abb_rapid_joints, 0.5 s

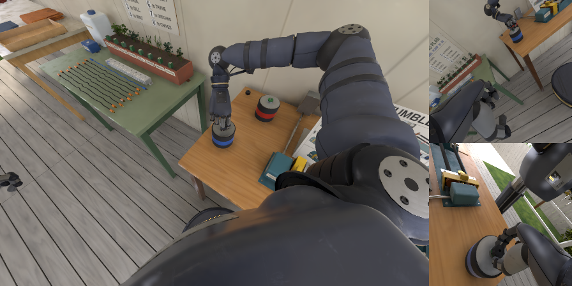R joints 97 46 -110 95 128 -90 -115, 429 -220 961, 0 0 -100, -93 38 0, 23, tips 15 27 124, 24 66 125, 6 65 125, -10 41 65, -22 39 59. L joints 75 98 -72 112 121 -67 -51, 390 402 1040, 0 0 -100, -50 86 0, 21, tips 17 -22 106, 17 -73 107, 6 -43 74, -10 -40 66, -22 -39 59. Torso joints 710. Base. Camera 112 -28 1407, 47 -22 -85, -43 -90 0
T_ROB_R: MoveAbsJ [97.4,46.3,-110.0,94.6,128.0,-90.0,-115.4], vmax, fine, tool0;
T_ROB_R: g_MoveTo 23.2;
T_ROB_R: Set_thumb [14.9,27.4,124.2];
T_ROB_R: Set_index [23.8,65.9,125.4];
T_ROB_R: Set_middle [6.2,65.3,125.1];
T_ROB_R: Set_ring [-10.0,40.6,65.4];
T_ROB_R: Set_little [-21.5,39.2,59.3];
T_ROB_L: MoveAbsJ [74.9,98.2,-72.1,111.8,121.0,-66.9,-51.2], vmax, fine, tool0;
T_ROB_L: g_MoveTo 21.5;
T_ROB_L: Set_thumb [16.9,-21.5,106.1];
T_ROB_L: Set_index [17.0,-72.7,107.2];
T_ROB_L: Set_middle [6.5,-43.3,74.4];
T_ROB_L: Set_ring [-9.8,-40.2,65.9];
T_ROB_L: Set_little [-21.5,-38.7,59.1];
Set_torso [710.3];
Set_base [0.0,0.0,0.0];

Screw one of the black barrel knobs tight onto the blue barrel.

T_ROB_R: MoveAbsJ [100.5,65.4,-113.1,110.5,122.9,-55.1,-63.9], vmax, fine, tool0;
T_ROB_R: g_MoveTo 6.4;
T_ROB_R: Set_thumb [17.0,49.3,118.2];
T_ROB_R: Set_index [22.8,56.9,122.4];
T_ROB_R: Set_middle [6.2,55.3,121.1];
T_ROB_R: Set_ring [-10.0,40.6,61.1];
T_ROB_R: Set_little [-20.0,39.3,54.5];
T_ROB_L: MoveAbsJ [74.9,98.1,-72.2,111.6,121.0,-66.8,-51.3], vmax, fine, tool0;
T_ROB_L: g_MoveTo 21.6;
T_ROB_L: Set_thumb [16.3,-20.9,106.4];
T_ROB_L: Set_index [17.2,-73.4,107.6];
T_ROB_L: Set_middle [6.5,-43.3,74.5];
T_ROB_L: Set_ring [-9.8,-40.2,65.8];
T_ROB_L: Set_little [-21.3,-38.8,59.1];
Set_base [0.1,0.0,0.0];
